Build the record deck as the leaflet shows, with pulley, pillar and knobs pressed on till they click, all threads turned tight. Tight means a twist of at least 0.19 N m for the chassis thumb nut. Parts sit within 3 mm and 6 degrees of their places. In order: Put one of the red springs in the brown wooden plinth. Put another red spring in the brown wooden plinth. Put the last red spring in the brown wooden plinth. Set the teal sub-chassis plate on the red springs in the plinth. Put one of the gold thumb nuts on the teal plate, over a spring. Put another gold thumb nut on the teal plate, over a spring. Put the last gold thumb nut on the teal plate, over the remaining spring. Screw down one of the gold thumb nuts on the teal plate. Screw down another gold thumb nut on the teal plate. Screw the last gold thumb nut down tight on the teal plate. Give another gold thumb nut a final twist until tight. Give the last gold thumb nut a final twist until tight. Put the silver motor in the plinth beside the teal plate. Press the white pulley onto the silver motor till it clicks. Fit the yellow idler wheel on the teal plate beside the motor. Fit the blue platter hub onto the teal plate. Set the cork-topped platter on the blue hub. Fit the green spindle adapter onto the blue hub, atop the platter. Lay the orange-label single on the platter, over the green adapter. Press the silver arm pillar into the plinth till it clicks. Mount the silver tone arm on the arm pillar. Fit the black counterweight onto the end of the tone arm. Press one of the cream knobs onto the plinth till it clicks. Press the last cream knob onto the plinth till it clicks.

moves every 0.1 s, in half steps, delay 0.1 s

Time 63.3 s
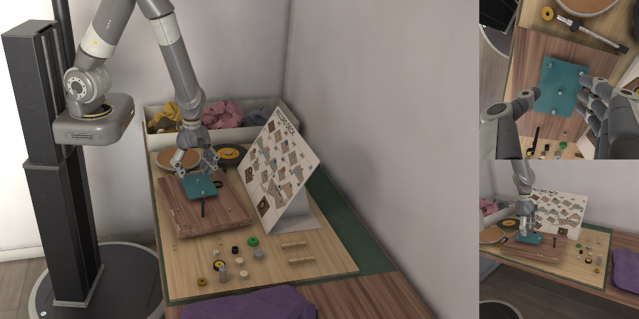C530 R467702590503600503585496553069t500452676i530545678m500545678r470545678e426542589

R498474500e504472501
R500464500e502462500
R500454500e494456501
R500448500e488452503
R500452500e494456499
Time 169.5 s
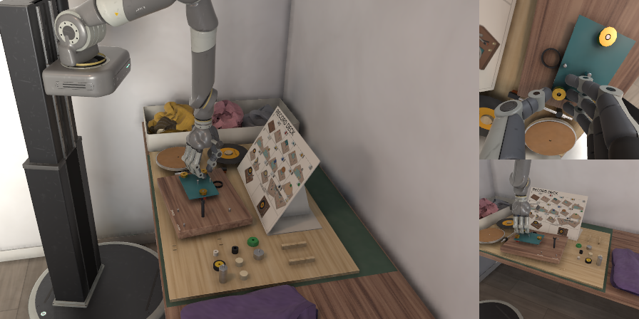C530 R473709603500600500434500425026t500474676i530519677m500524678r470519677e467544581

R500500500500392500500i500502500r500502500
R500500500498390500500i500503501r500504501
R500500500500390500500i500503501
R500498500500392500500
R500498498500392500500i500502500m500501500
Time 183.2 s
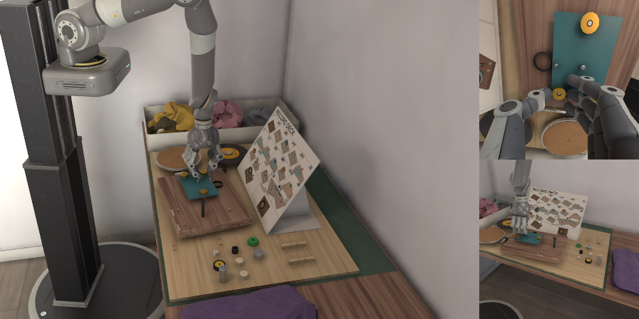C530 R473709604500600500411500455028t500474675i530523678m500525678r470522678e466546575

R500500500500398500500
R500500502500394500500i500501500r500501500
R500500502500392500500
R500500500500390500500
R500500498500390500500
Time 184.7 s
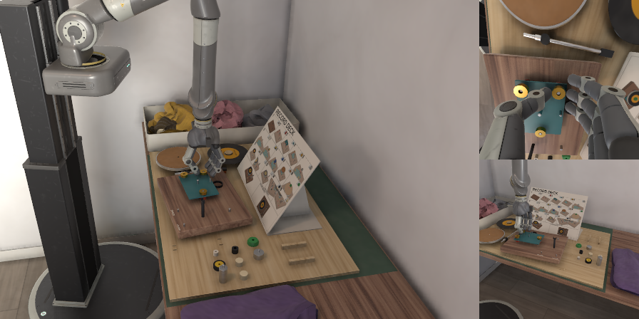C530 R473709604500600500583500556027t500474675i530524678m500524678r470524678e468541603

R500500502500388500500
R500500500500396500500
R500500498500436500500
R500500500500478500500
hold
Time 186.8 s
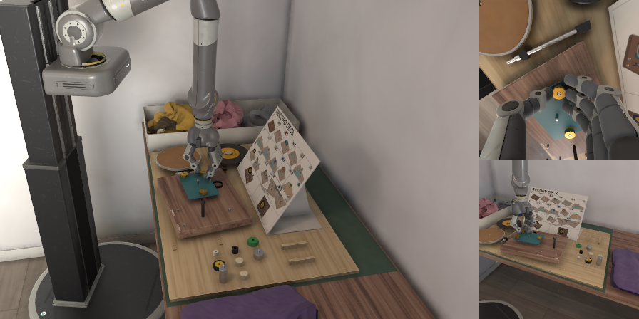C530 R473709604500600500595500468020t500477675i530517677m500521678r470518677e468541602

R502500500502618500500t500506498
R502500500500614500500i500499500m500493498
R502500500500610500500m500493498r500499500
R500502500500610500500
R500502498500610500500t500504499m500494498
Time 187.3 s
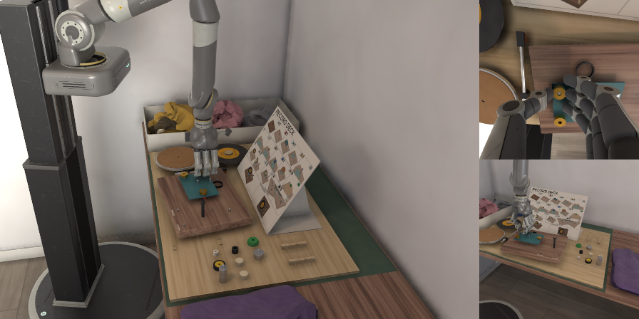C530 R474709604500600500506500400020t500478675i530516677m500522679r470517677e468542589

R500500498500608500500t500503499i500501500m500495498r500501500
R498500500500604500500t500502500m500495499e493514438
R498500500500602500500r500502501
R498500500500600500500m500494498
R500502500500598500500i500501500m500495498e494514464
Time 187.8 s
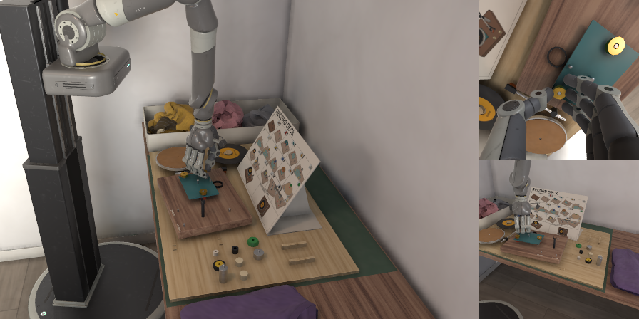C530 R473709604500600500425500434021t500478676i530517677m500522679r470517677e466545577

R500502500500578500500t500502499m500496499
R500500500500540500500
Ri500501501r500501500
Rm500495499
Rt500504499i500499500m500494498r500499499
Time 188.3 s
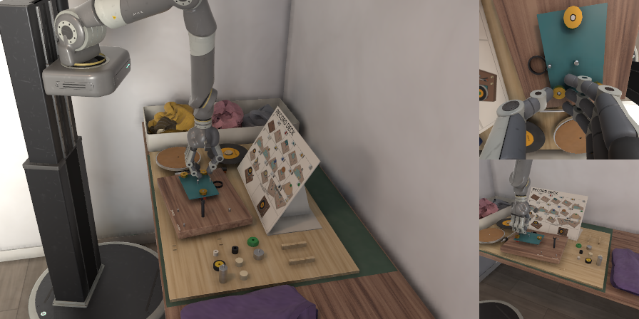C530 R473709604500600500401500484021t500477676i530518678m500521679r470519678e465547572

Rt500502500i500499500m500497499r500499500
Rt500501500m500499500
Rt500498500i500502500m500502500r500502501
Rt500497500i500504500m500503500r500504500
Rt500496500i500504500m500504500r500505500
Ri500503500r500503500
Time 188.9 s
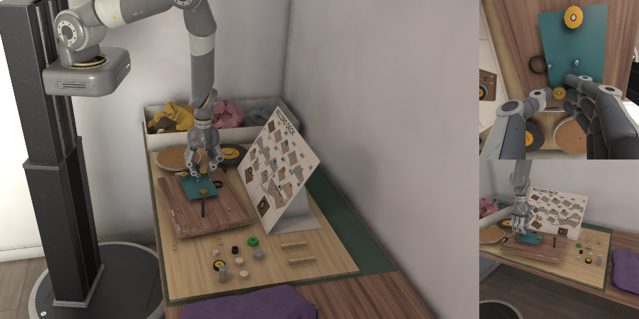C530 R473709604500600500401500483025t500475676i530520678m500523679r470520678e465547572

Rt500499500i500503500r500503500
hold
R500500500500482500500
R500500500500442500500
R500500500500412500500e505492521
R500500500500400500500m500500499
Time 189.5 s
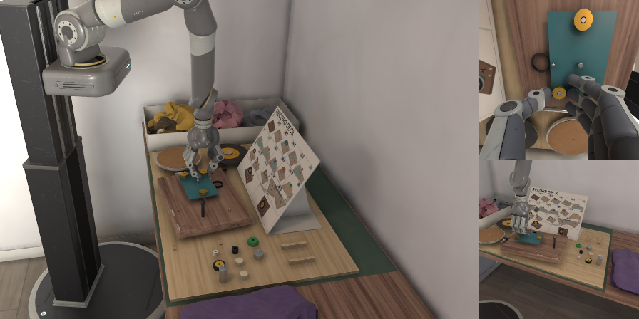C530 R473709604500600500407500464029t500473676i530523678m500526679r470524678e466546574

R500500500500396500500
R500500500500396500500
R500500500500394500500i500501500m500499500e504488546
R500500500500390500500
R500498498500388500500
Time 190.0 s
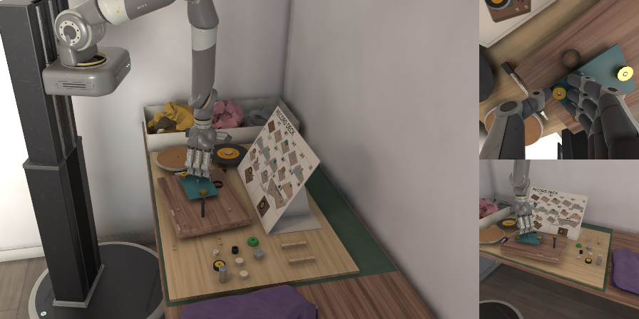C530 R473709604500600500489500401028t500473676i530524678m500525678r470524678e467543588

R500498500500388500500r500501500
R500500500500388500500
R500500500500388500500
R500500500500388500500
R500500500498388500500
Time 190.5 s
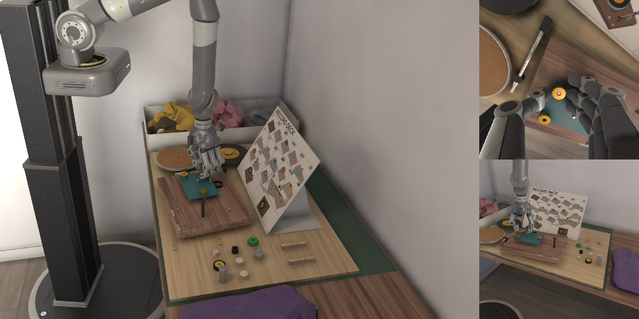C530 R473709604500600500576500435028t500473676i530524678m500525678r470525678e468541597

R500500500498388500500
R500500502500388500500
R500500500500388500500
R500500498500388500500
R500500500500388500500
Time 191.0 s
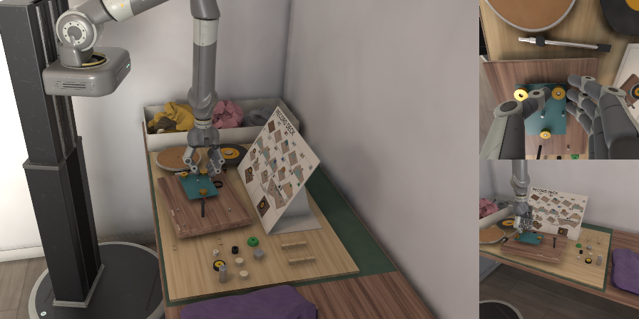C530 R473709604500600500593500537028t500473676i530524678m500525678r470525678e468541602

R500500502500388500500
R500500502500390500500
R500500500500428500500
R500500498500474500500
R500500500500496500500
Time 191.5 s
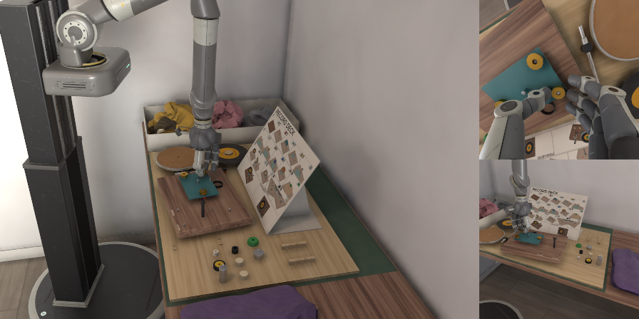C530 R473709604500600500521500598028t500473676i530524678m500525678r470525678e468541604

hold
Rt500503500i500498500m500497500r500498500
Rt500505500i500495500m500495500r500495500
Rt500501500i500501500m500499500r500500501
R500500500t500503499i500500499r500500499
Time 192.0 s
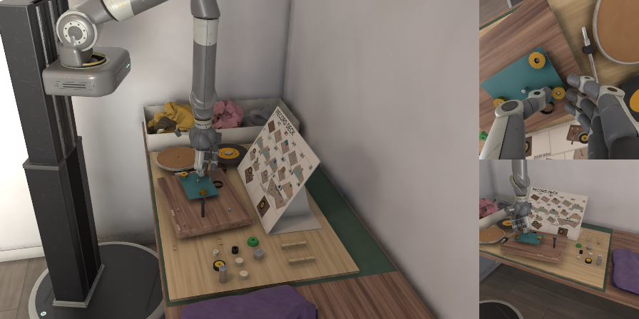C530 R473709604500600500521500598024t500475676i530522678m500522678r470522678e468541604

Rt500506498i500500499m500499499r500499499
Rt500508497i500497499m500497499
R500500500500504500500
R500500502500538500500t500507498i500497500m500496499r500497500
R500500502500584500500
R500500502500608500500m500496499
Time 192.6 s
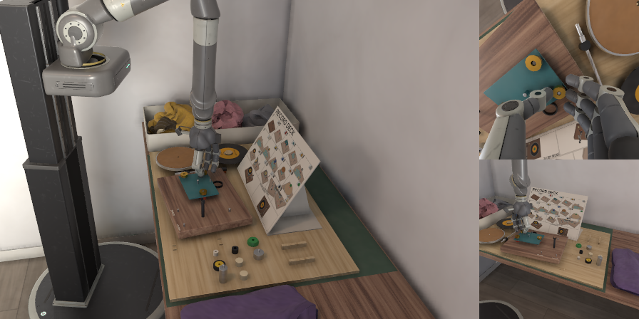C530 R473709604500600500540500592021t500477675i530520677m500522678r470521677e468541604

R500500502500614500500t500506498i500498500m500496499
R502500502500614500500t500506498m500495499r500499500
R502500502500614500500
R502500502500614500500
R502500502502614498500t500507498r500499500
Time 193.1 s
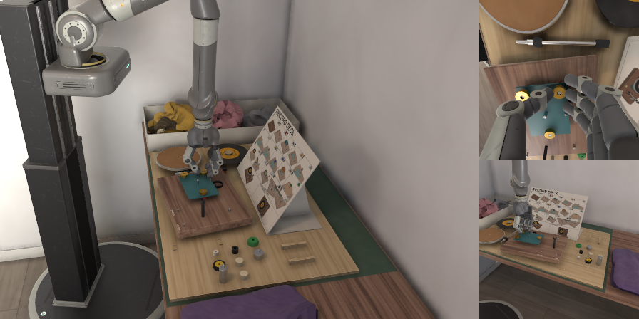C530 R473709604500600500600500509020t500478675i530518677m500521678r470519677e468541603

R502500502500614498500e500502471
R502500500500614500500e500502473
R502500500500626500500
R502500500500620500500i500499500
R502500500500614500500m500494498
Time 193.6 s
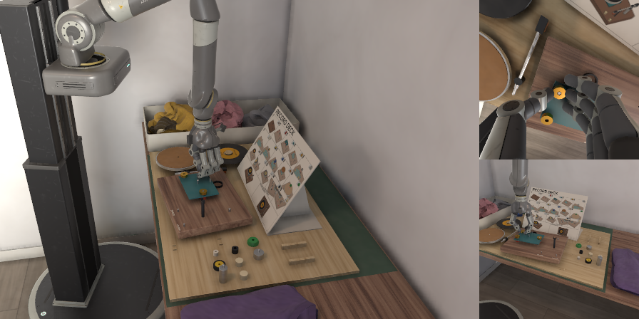C530 R473709604500600500555500417020t500479675i530518677m500522678r470518677e468542597

R502500500500614498500
R500500498500612498500r500499500
R500500498502610500500m500493498
R500502498502606500500
R500502500500602500500
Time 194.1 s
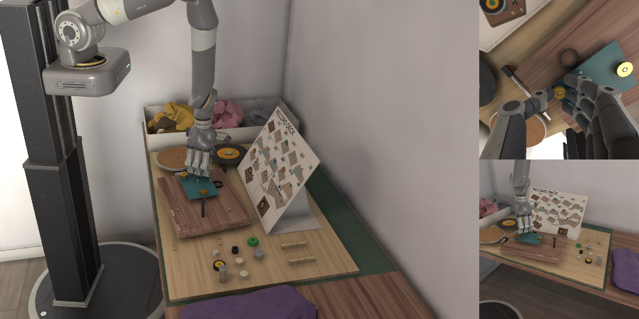C530 R473709604500600500445500416019t500479675i530517677m500522678r470517677e466544579

R500500500500600500500
R500500500500600500500t500505499e494512464
R498500500500588500500
R498500500500548500500
R498502500500514500500t500504499m500495498r500501500
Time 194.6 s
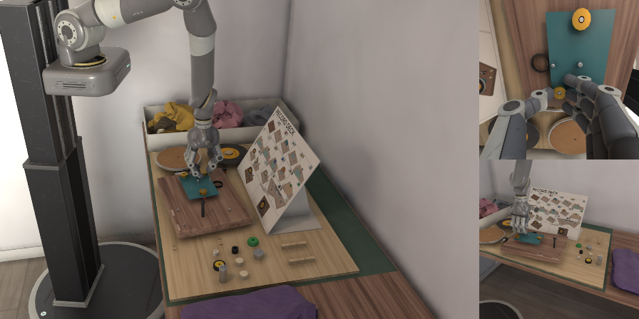C530 R473709604500600500402500480019t500479676i530517677m500522678r470517677e465547572

Rt500503499i500501500
Rt500502500m500496499
Rm500497499
Rt500501500i500499500m500499500
R500500500t500499500i500501500m500501500
Rt500498500i500502500m500503500r500502500
Rt500496500i500504500m500504500r500504500
hold
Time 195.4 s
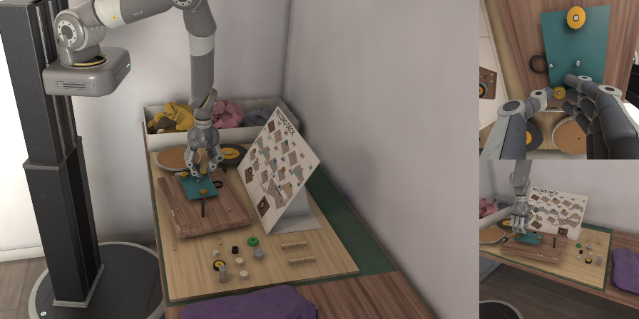C530 R473709604500600500402500480022t500477676i530518677m500523678r470518677e465547572

Rm500501500
Ri500502501m500499500r500503501
R500500500500488500500i500503501
R500500500500450500500e503496512
R500500500500416500500
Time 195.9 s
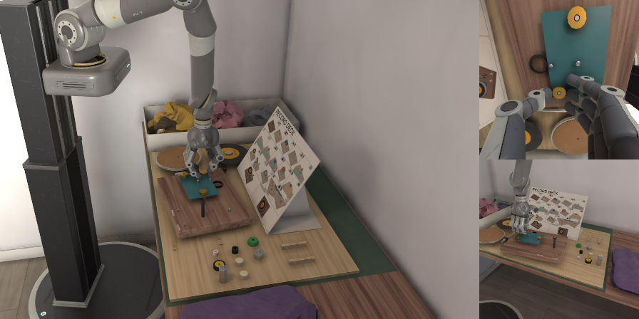C530 R473709604500600500403500477027t500474676i530522678m500525678r470523678e465547572

R500498500500402500500r500501500e504490530
R502498500500400500500i500501500
R500500500500398500500
R500500500500398500500e505490544
R500500500500396500500
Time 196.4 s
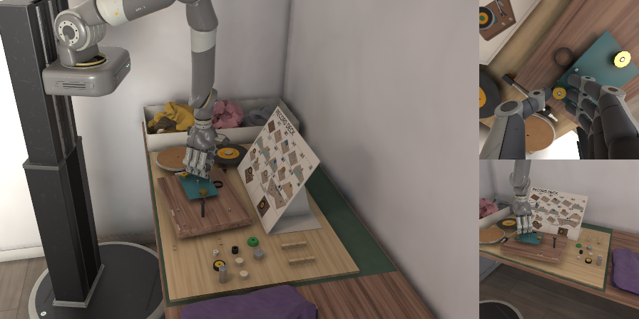C530 R473709604500600500466500406027t500474676i530524678m500525678r470524678e467544583

R500500500500390500500
R500500500500386500500
R500500500500386500500
R500500500498386500500
R500500500498386500500
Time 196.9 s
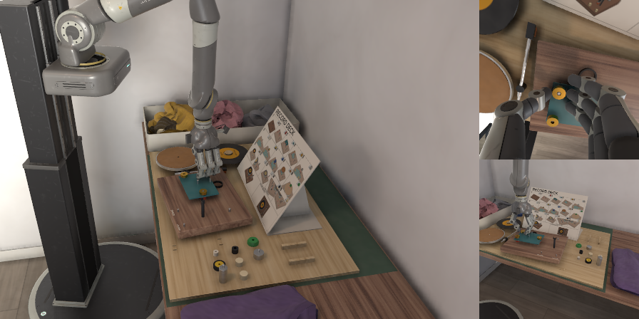C530 R474709604500600501557500418027t500474676i530524678m500525678r470524678e468542595

R500500500500388500500
R500500500500388500500
R500498500500388500500
R500500500500388500500t500499500
R500500500500388500500
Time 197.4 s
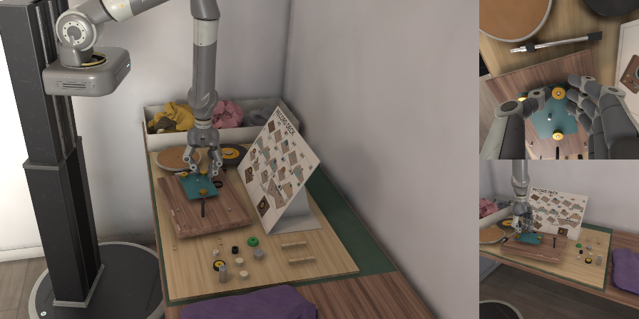C530 R474709604500600500597500523027t500474676i530524678m500525678r470524678e468541602

R500500500500386500500
R500500500500386500500
R500500500500386500500
R500500500500410500500
R500500500500456500500
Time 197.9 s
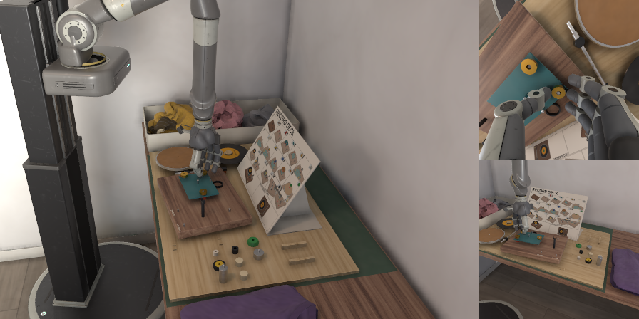C530 R474709604500600500526500597028t500473676i530524678m500525678r470524678e468541604

hold
R500500500500500500500
hold
Rt500501500m500499500
Rt500504499i500499500m500498500r500498500
Rt500503500i500498500m500497500r500497500
Rt500502499i500499500m500499500r500499500
Rt500504498i500498499m500498499r500499499
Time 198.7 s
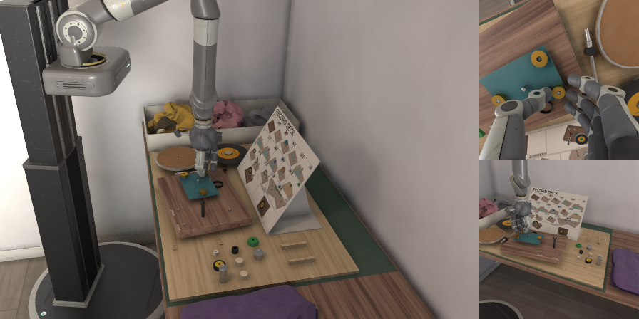C530 R474709604500600500515500599025t500475676i530523678m500523678r470522678e468541604

Rt500507498i500498499m500497499r500498499
R500500500500522500500t500507498i500497499r500497499
R500500500500566500500t500507498m500497499
R500500502500600500500m500496499
R500500502500614500500i500498500m500496499r500498500
R500500502500614500500
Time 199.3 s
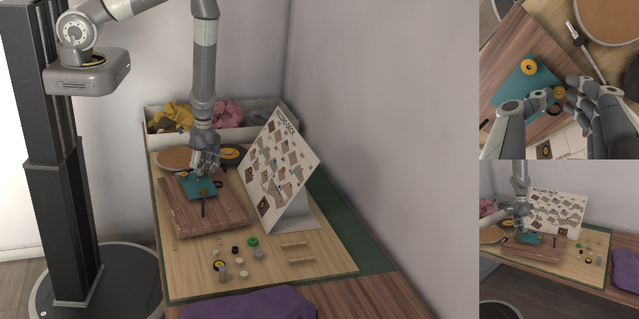C530 R474709604500600500556500583020t500478675i530520677m500521678r470520677e468541603

R500500502500614500500t500505499
R500500502500614500500m500496499
R500500502500614500500
R502502502500614500500t500505499i500499500r500499500e501502475
R502502502500614498500m500495499e501502467
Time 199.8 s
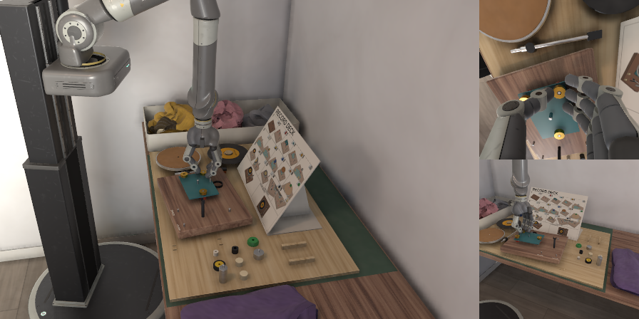C530 R473709604500600500598500481019t500479675i530519677m500521678r470518677e468541601

R502500500500628498500t500502499i500501500m500496499r500501500
R502502500500618500500
R502502500502612500500
R502500500500614500500
R500500498500612500500t500502500
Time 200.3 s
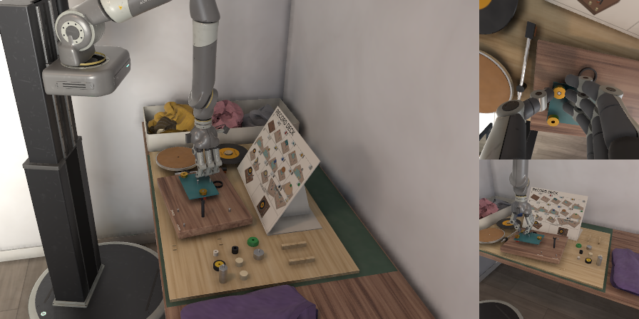C530 R473709604500600500527500404019t500478675i530520677m500521678r470519677e468542590

R500502500500606500500e494516426
R500502500500602500500t500503500
R500500500500600498500
R500502500500600498500
R500502500500600500500m500496499e493514459
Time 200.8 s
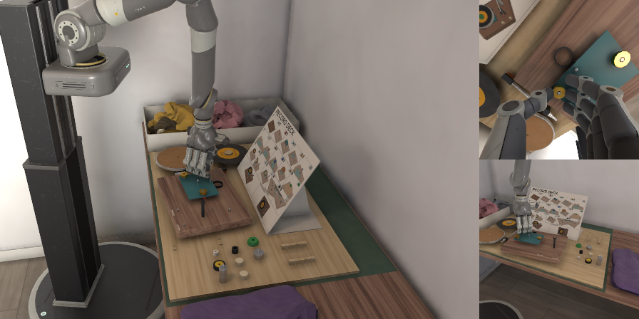C530 R473709604500600500433500425020t500478675i530520677m500522678r470519677e466545576

R500502500500598500500
R500502500500572500500r500499500
R500502500500530500500i500499500
hold
hold
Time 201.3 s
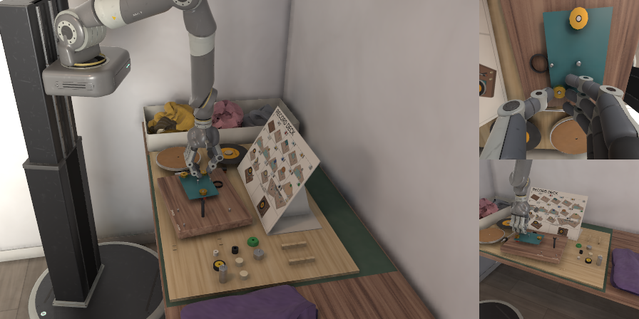C530 R473709604500600500402500478019t500478675i530519677m500521678r470518677e465547571

Rt500502499m500497499
Rt500501500m500499500
Rt500499500i500502500m500501500r500501500
Rt500497500i500503500m500502500r500503500
Rt500496500i500505500m500504500r500504500
Rt500496500i500503500r500505500
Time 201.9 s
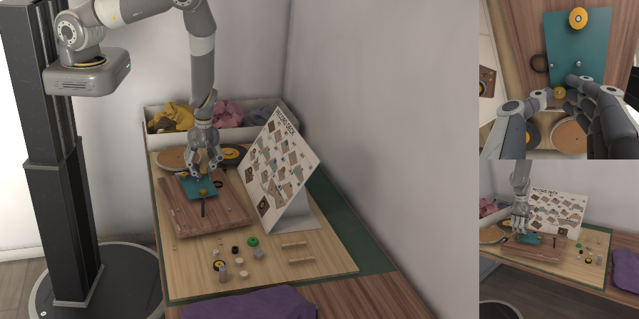C530 R473709604500600500403500478023t500477676i530521677m500523678r470520677e465547571

Rt500497500r500503500
Rt500497500i500501500r500503500
Ri500502501r500502501
Rr500502501
R500496500i500502501
R500478500r500501500
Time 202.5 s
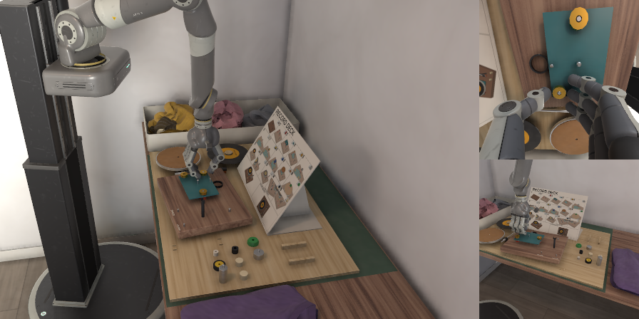C530 R473709604500600500403500477030t500472676i530525678m500526678r470525678e465547572

R498464500500494500500
R496468499500474500500i500501500e486470501
R493480497500450500500
R493490495500428500500
R491492496500412500500e495488505
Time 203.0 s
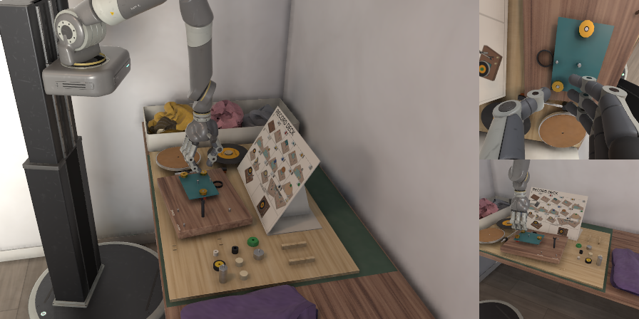C530 R472702603500600500412500452030t500472676i530526678m500526678r470526678e462540572

R489494498500404500500e495490505
R487496497500402500500e498490509
R489496496500402500500e499490515
R489498496500402502500e502490518
R489500496500402502500
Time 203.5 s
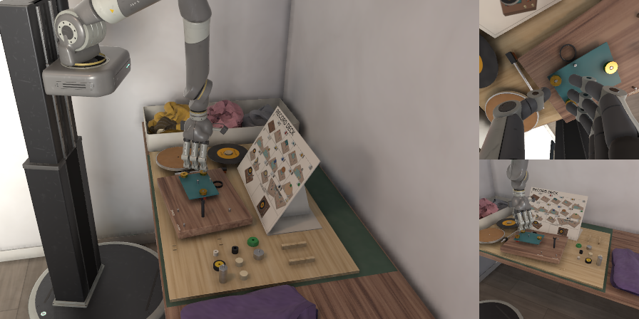C530 R469701602500600500494500400030t500472676i530526678m500526678r470526678e462537576

R489500494500402500500
R489500496500400500500
R489500496500400500500
R489500496500402500500
R489500494500402500500e501494524
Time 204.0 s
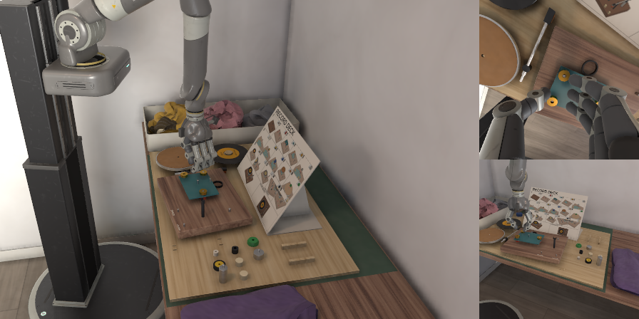C530 R466701601500600500578500437030t500472676i530526678m500526678r470526678e463534585

R489500494500402500500
R489502496500402500500
R489502496498404500500
R487502497498404500500
R487502497500402500500
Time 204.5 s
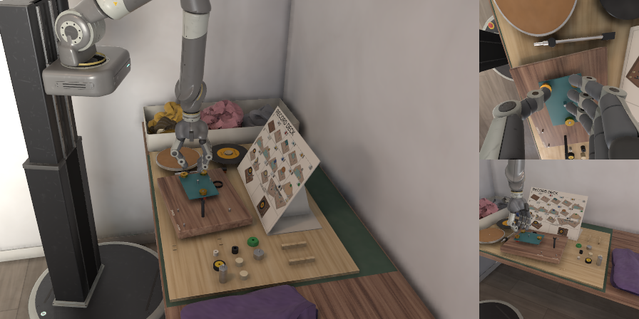C530 R463701600500600500597500526030t500472676i530526678m500526678r470526678e463534591

R489502494500402500500
R489502494500404500500
R489502496500404500500
R489502496500402500500
R489502496500402500500e502502518
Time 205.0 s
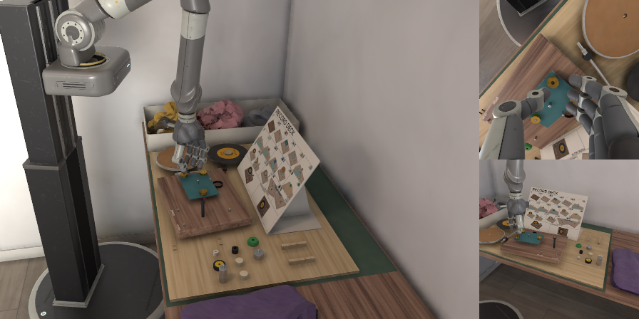C530 R460702599500600500535500594030t500472676i530526678m500526678r470526678e464534595

R489504496500404500500e503504516
R491504496498408500500e504504520
R491502496498416500500e503504522
R491502498500426500500e503504522
R493502497500442500500e502504518
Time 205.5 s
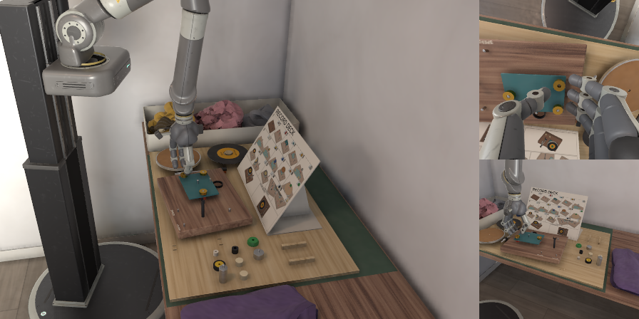C530 R457703598500600500460500591030t500472676i530526678m500526678r470526678e464535599

R496502499500456500500
R498500498500470500500
R498500498500482500500
hold
R500500500500498500500
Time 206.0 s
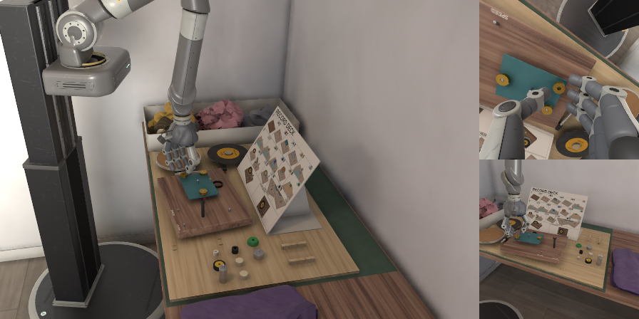C530 R456703597500600500432500574030t500472676i530526678m500526678r470526678e465536602

hold
hold
hold
R500516500m500499500
R500530500t500503500i500498500m500498500r500498500
R500530500t500499500i500501500m500499500r500501500
